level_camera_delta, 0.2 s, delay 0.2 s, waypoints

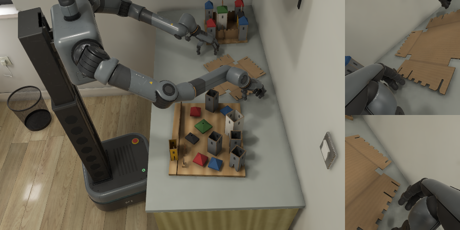R 285 1195 1086, 0 100 1, 88 0 48, 46, tips 17 16 124, 26 78 125, 6 78 124, -15 79 121. L 95 1195 1429, 1 100 0, -100 1 3, 76, tips 17 -1 123, 28 -93 125, 6 -93 125, -17 -94 121. Base. Camera 1232, -6 77 64, 100 8 0

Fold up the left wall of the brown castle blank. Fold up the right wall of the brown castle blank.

R498520503500500500499t500499500i500500500m500500500r500500500 L502520496500499500499t500500500i500500500m500501500r500500500 B500500500
